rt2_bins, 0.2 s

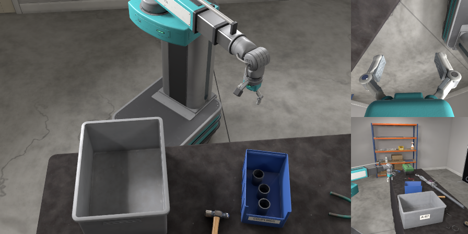R 205 610 200, 0 0 -100, 0 -100 0, 70. Camera 1157 1052 1237, -50 -43 -75, -65 76 0

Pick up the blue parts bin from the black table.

0 128 128 113 128 128 128 0
